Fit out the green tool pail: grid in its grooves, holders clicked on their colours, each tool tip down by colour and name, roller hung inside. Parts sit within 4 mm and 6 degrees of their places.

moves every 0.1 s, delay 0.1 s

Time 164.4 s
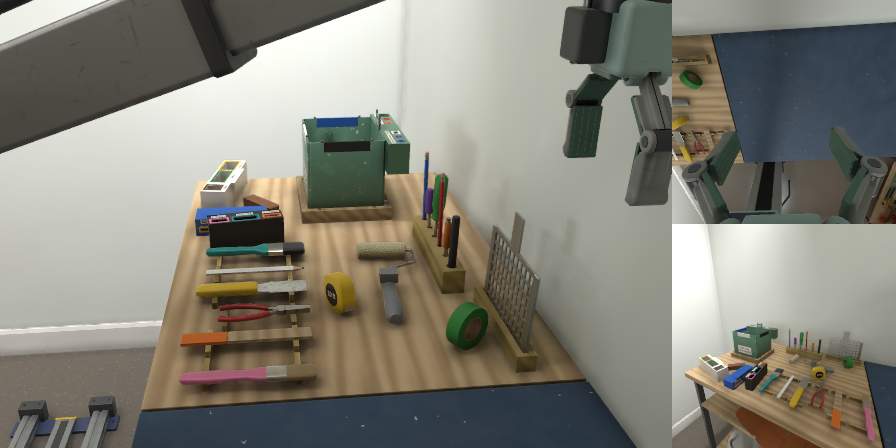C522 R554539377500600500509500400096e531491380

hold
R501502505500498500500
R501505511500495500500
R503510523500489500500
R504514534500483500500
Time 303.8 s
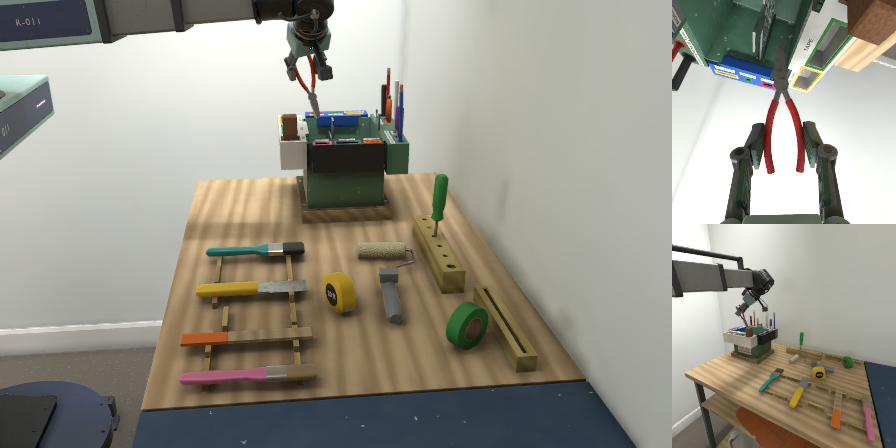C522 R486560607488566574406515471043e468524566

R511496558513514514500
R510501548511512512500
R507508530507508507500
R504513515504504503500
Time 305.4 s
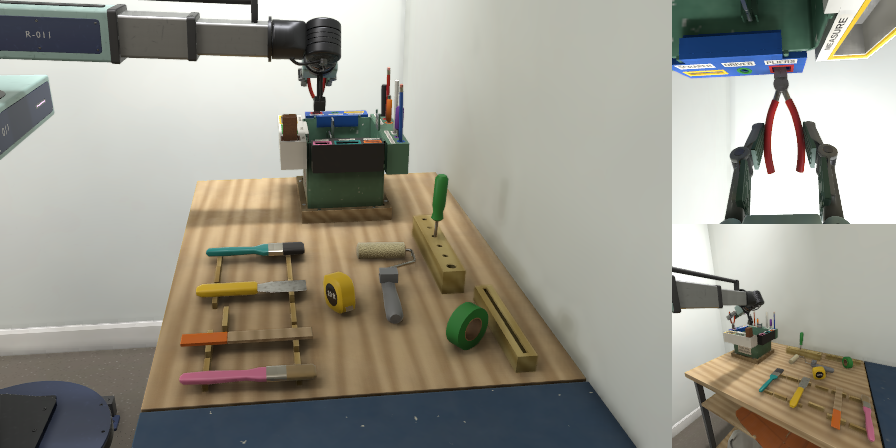C522 R490574629491549586400499491043e470544577

R500513500
hold
R500501500499500500500
hold
hold
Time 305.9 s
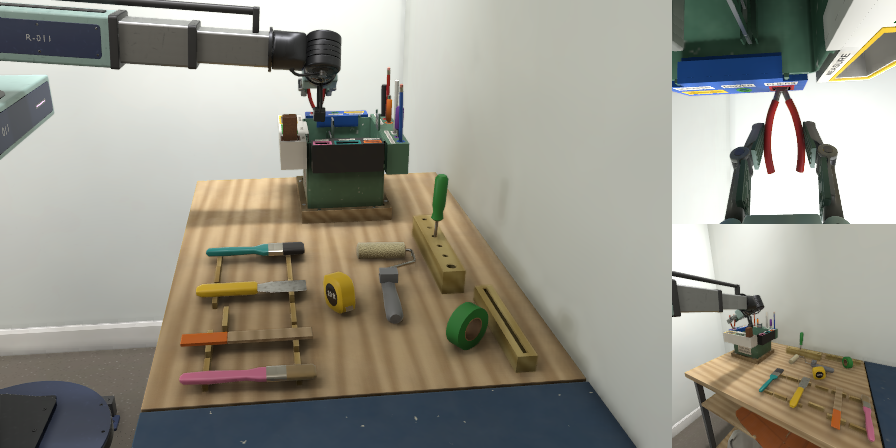C522 R490577629491550586400499490043e470547577

R500501499500500500511
hold
hold
hold
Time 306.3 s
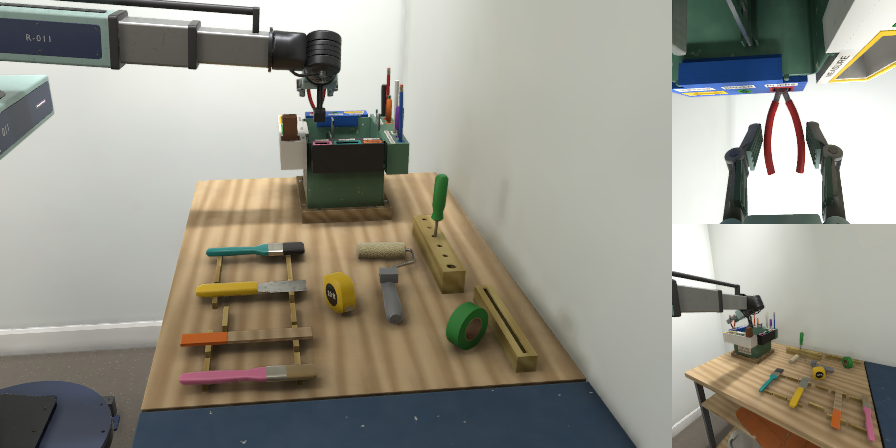C522 R490577628491550586400499491054e470547577

R500499499
R501496494
R501492486
R500488475499499498500
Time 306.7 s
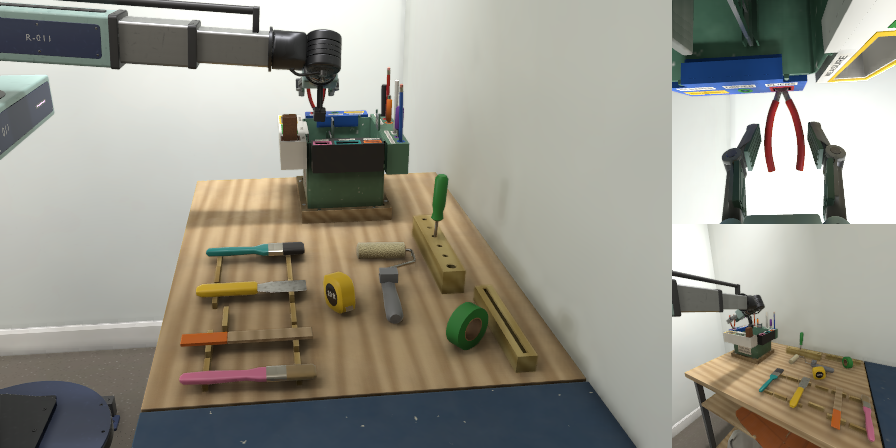C522 R490576626491550586400499491054e471546575

R497486466497498495500
R487490456494496488500
R477495448490494480500
R468499441487493474500
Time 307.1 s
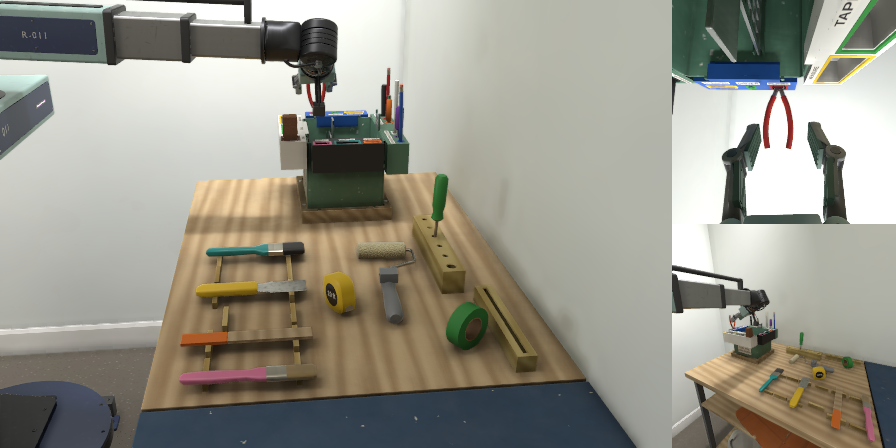C522 R487572612495556582402511486054e465539565

R465501437485492470500
R464502435484491469500
R464502434483490469500
R465504434483490470500
